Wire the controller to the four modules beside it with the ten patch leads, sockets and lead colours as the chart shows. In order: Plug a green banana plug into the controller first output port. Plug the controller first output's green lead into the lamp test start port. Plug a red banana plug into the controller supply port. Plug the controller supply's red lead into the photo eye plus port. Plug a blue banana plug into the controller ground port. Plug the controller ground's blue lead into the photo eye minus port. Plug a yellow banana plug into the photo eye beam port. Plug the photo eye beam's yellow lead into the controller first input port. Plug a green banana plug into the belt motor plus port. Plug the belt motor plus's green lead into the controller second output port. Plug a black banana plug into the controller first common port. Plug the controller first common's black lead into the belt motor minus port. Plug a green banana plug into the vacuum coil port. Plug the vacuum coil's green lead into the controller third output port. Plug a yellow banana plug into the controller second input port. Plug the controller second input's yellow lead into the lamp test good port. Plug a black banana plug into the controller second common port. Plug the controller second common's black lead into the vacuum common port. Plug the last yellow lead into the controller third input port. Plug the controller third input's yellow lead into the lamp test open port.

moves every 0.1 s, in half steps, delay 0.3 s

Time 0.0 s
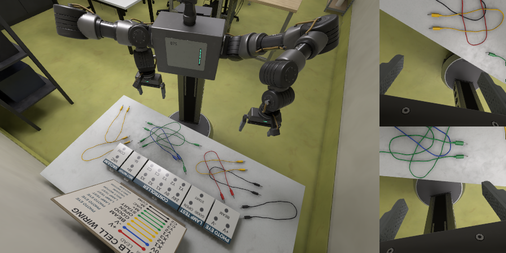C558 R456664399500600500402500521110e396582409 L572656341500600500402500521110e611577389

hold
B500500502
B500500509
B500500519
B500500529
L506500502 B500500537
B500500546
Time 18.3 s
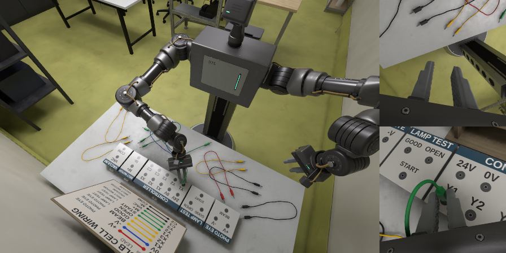C558 R496714302513571431402500481013e432652383 L598657303490596526450472582026e653582325

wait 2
R500500500
R501506498501500498500
R503510499
R502512501
R500512500
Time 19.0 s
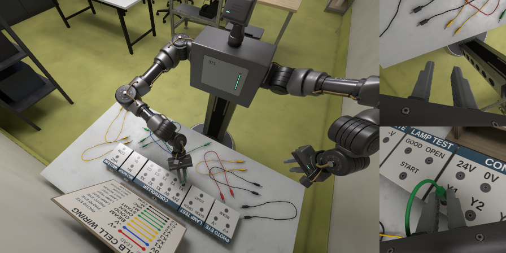C558 R496715302514571431402500481013e432653383 L598657303490596526450472582026e653582325

R500512500
R500512500
R499512502
R499512502
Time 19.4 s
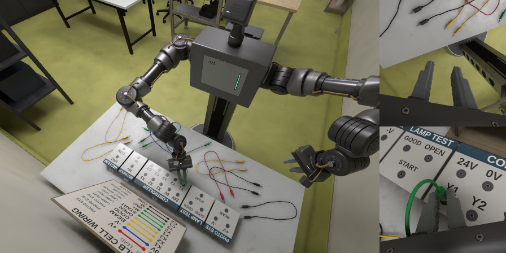C558 R496717302514571431402501481013e432655383 L598657303490596526450472582026e653582325

R499512502
R499514502
R499518502
R499518502
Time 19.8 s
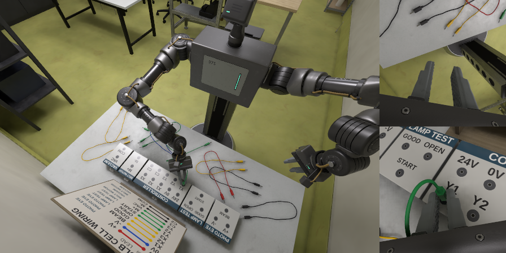C558 R496719302514570431402501481013e432656384 L598657303490596526450472582026e653582325

R499518502
R499522502
R499526502
R499528502
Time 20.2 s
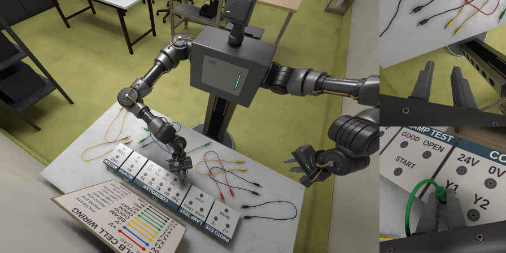C558 R496720302514570430402501481013e433658384 L598657303490596526451472582026e653582325

R499528502
R498502499502500501500
hold
hold
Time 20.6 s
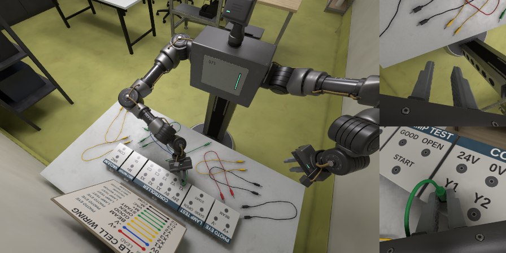C558 R496722302514569429402501481013e433659385 L598657304490596526451472582026e653582325

hold
hold
hold
R497500501504500501500
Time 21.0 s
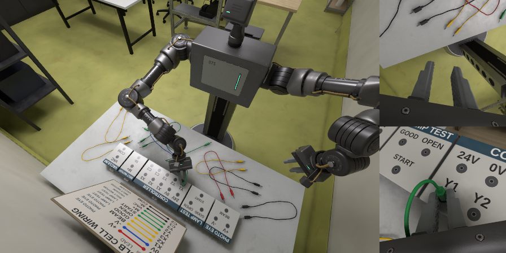C558 R496722302514570430402501481013e432659385 L598657303490596526450472582026e653582325

R497498501
R497498501502500501500
hold
hold
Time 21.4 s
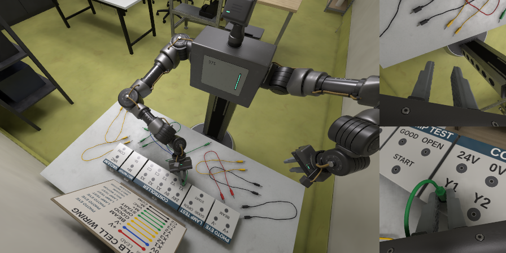C558 R496722302514571431402501481013e433658384 L598657303490596526450472582026e653582325

R499500502500500500500
hold
hold
hold
R500500500500500500500
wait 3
R500500500500500500513
hold
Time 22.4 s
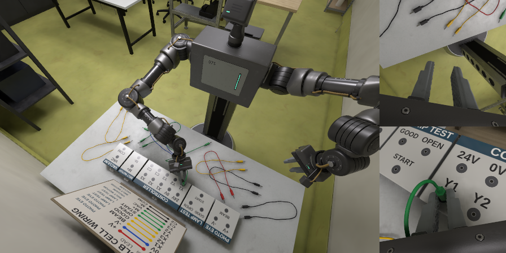C558 R496722302515571431402501480013e433659385 L598657303490596526451472582026e653582325

hold
hold
hold
R497480514
R492452533
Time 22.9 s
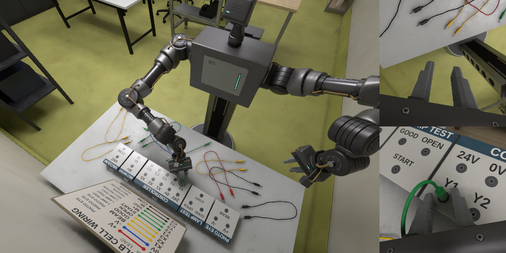C558 R496722302515571431402501480026e433659385 L598657303490596526451472582026e653582325

R491426550500492506500
R494418559501480515500e471426505
R502430556501460528500
R506452544502438541500
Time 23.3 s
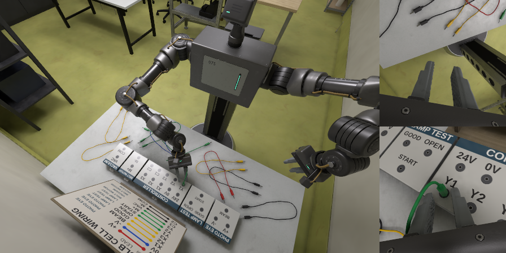C558 R495714308515571431402500479026e429654387 L598657303490596527450472582026e653582325

R511476536500422547500
R512484532498414548500
R511492534494412547500e494456504
R514496533491414543500
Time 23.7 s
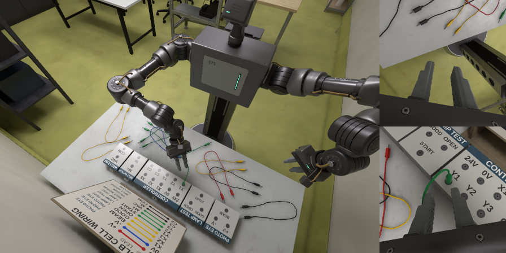C558 R496703317522575438421477444026e425640387 L598657303490596526450472582026e653582325

R516500533489412538500
R517504531487410536500
R515504531484410533500
R517506531483410530500e503478497
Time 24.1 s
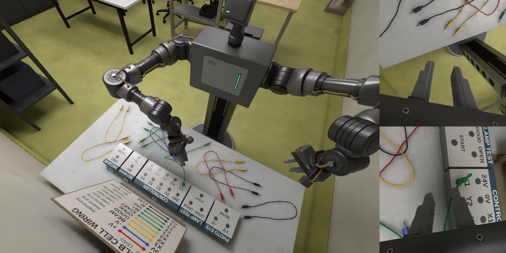C558 R499702324532581451478456413026e423633388 L598657303490596526451472582026e653582325

R518508534480408527500
R518508532479408524500
R518510532476408519500
R518510532476408515500e504490495
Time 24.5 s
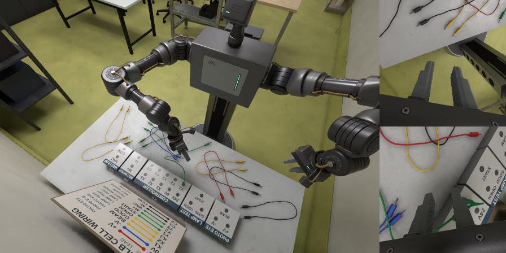C558 R502703330541584465543448426026e424629388 L598657303491596526450472582026e653582325

R520512534473406512500e506492494
R520512533469408508500e505492493
R520516534469408504500
R520514534468408501500
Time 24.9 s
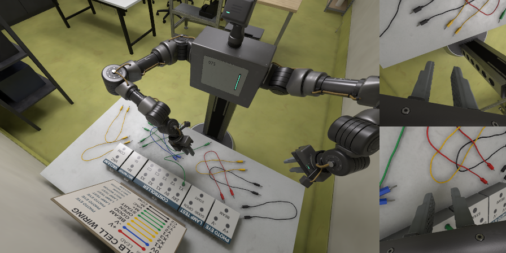C558 R506705337550585480582447479026e425628387 L598657303490596526451472582026e653582325

R521516537466408499500
R522516535464410494500
R522516535463412489500e511500487
R521518537462412487500e516498484
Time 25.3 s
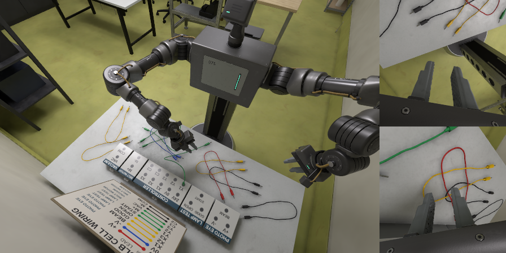C558 R510708344556583496575451545026e427628385 L598657303490596526450472582026e653582325

R523520538462412482500
R523524538459412479500
R525528536460418475500
R524534534462424474500
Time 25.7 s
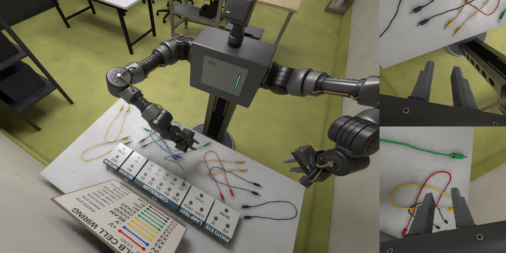C558 R515712352561578512527466590026e430628382 L598657303490596526450472582026e653582325

R525540530468434476500
R525544526475452481500
R519536517483472488500
R508518507
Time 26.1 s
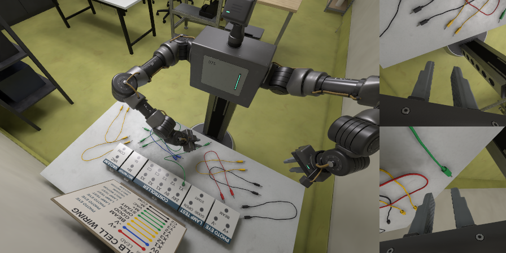C558 R520719358564572526472491595026e435633377 L598657303490596526450472582026e653582325

hold
R497500501500500500500
hold
R500500500
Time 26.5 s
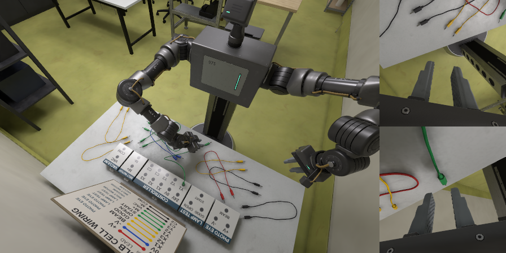C558 R523723361565571528460500591026e437636376 L598657303490596526450472582026e653582325

hold
hold
R509504503
R522512510500498500500
R535524516502494501500
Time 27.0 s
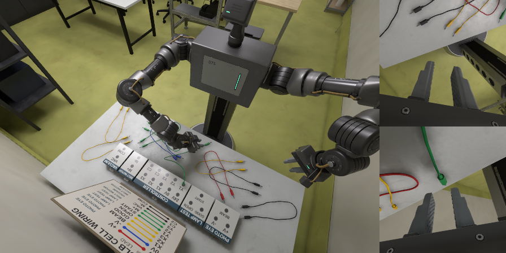C558 R523724361565571529459500591026e437636376 L598657303490596526450472582026e653582325

R540534518502492501500
R537538515500494500500
R528536512
R518528510500498500500
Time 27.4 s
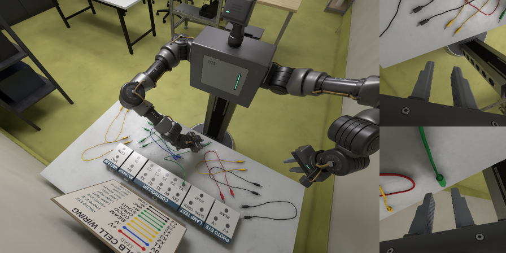C558 R529728363563571531456499590026e442640373 L598657303490596526450472582026e653582325

R511520506
R506512502
hold
hold
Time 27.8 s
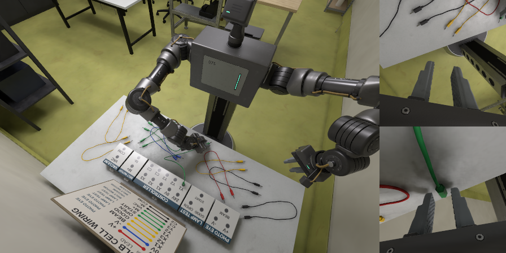C558 R533734365563571533455499589026e446645371 L598657303490596526450472582026e653582325

R500500500500500500475
hold
hold
hold
hold
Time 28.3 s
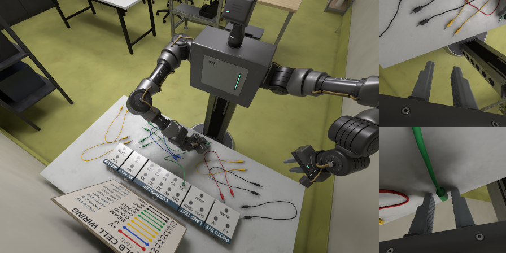C558 R533735365563571533455499589019e447646371 L598657303490596526450472582026e653582325

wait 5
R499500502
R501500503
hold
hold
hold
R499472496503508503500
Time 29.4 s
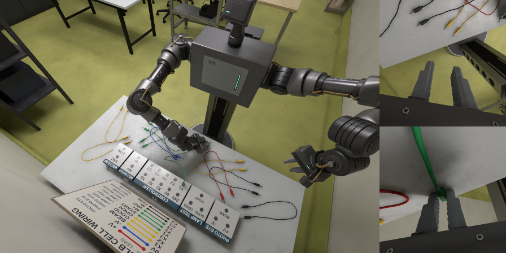C558 R533735365563571533455499589013e447646371 L598657303490596526450472582026e653582325

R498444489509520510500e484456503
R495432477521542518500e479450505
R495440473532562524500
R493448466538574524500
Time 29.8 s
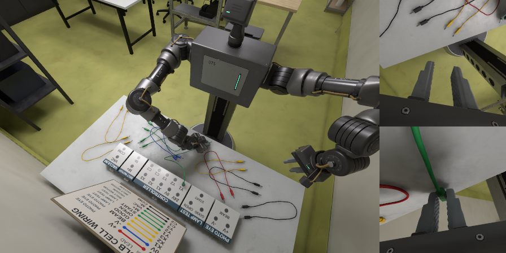C558 R533729364563572530461496592013e445642372 L598657303490596527450472582026e653582325

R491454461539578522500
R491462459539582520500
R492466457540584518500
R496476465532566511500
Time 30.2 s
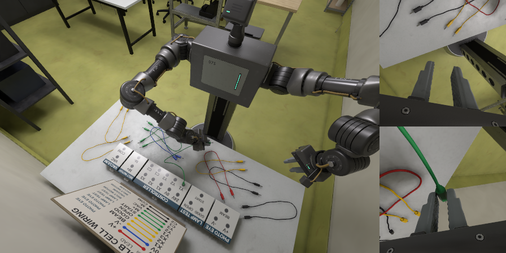C558 R532718358562576518510469595003e440636374 L598657303490596526450472582026e653582325

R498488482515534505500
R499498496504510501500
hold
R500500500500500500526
